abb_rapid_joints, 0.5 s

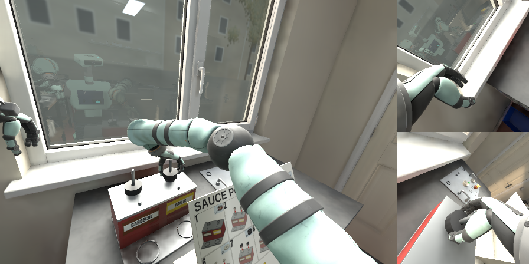R joints 122 36 -123 52 145 -117 164, 649 -253 160, 0 0 -100, -9 -100 0, 51, tips 13 8 105, 21 71 105, 5 72 105. L joints 114 40 -68 45 111 -86 40, 719 124 296, 0 0 -100, -96 28 0, 34, tips 13 -16 105, 20 -62 105, 5 -63 105. Torso joints 180. Base. Head -32 10. Camera 191 -50 517, 78 -53 -34, -52 -85 11
T_ROB_R: MoveAbsJ [121.9,36.0,-123.0,52.1,144.8,-117.4,163.5], vmax, fine, tool0;
T_ROB_R: g_MoveTo 50.5;
T_ROB_R: Set_thumb [13.3,8.0,104.7];
T_ROB_R: Set_index [21.0,70.7,105.3];
T_ROB_R: Set_middle [5.2,71.6,105.4];
T_ROB_L: MoveAbsJ [113.9,40.0,-68.4,45.3,110.6,-86.2,40.4], vmax, fine, tool0;
T_ROB_L: g_MoveTo 33.9;
T_ROB_L: Set_thumb [12.6,-16.0,104.8];
T_ROB_L: Set_index [19.9,-62.5,105.4];
T_ROB_L: Set_middle [5.3,-62.5,105.0];
Set_torso [180.2];
Set_base [0.0,0.0,0.0];
Set_head [-32.2,10.0];

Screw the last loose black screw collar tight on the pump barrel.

T_ROB_R: MoveAbsJ [121.3,55.7,-110.7,82.8,107.3,-90.4,127.1], vmax, fine, tool0;
T_ROB_R: g_MoveTo 61.2;
T_ROB_R: Set_thumb [13.2,2.7,104.7];
T_ROB_R: Set_index [20.0,76.3,105.3];
T_ROB_R: Set_middle [5.2,75.6,105.4];
T_ROB_L: MoveAbsJ [113.8,39.8,-68.4,44.9,110.6,-86.2,40.2], vmax, fine, tool0;
T_ROB_L: g_MoveTo 34.2;
T_ROB_L: Set_thumb [12.7,-15.7,104.8];
T_ROB_L: Set_index [19.8,-62.2,105.6];
T_ROB_L: Set_middle [5.3,-62.0,105.4];
